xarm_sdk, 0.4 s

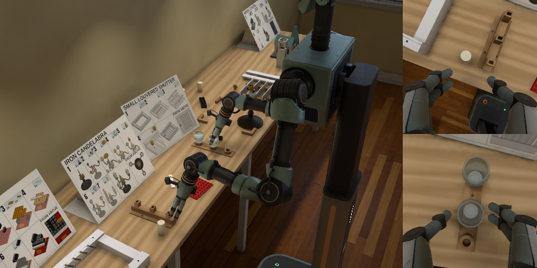R 558 -199 72, 34 7 -94, 19 -98 0, 67, tips 0 -43 146, 12 42 147, -12 42 146. L 421 399 128, 31 14 -94, 32 -95 -4, 63, tips 0 41 145, 12 -39 147, -12 -39 146. Base. Camera -362 1670 1424, 39 -74 -54, -88 -47 0
right.set_servo_cartesian([558.3, -199.4, 71.5, -179.9, -20.2, 10.9])
right.set_gripper_position(455)
right.move_thumb(0.0, -42.9, 145.6)
right.move_index(11.5, 41.6, 146.7)
right.move_middle(-11.5, 41.6, 146.4)
left.set_servo_cartesian([420.6, 399.4, 127.9, -177.8, -19.7, 17.8])
left.set_gripper_position(423)
left.move_thumb(0.0, 40.6, 145.4)
left.move_index(11.5, -39.3, 146.7)
left.move_middle(-11.5, -39.3, 146.4)
base.move(0.0, 0.0, 0.0)

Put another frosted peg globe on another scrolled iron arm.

right.set_servo_cartesian([558.2, -199.3, 60.6, -180.0, -20.3, 10.9])
right.set_gripper_position(456)
right.move_thumb(0.0, -43.2, 145.6)
right.move_index(11.5, 41.5, 146.5)
right.move_middle(-11.5, 41.7, 146.2)
left.set_servo_cartesian([420.4, 399.5, 127.9, -177.8, -19.7, 17.8])
left.move_thumb(0.0, 40.8, 145.4)
left.move_index(11.5, -38.8, 146.7)
left.move_middle(-11.5, -39.7, 146.4)
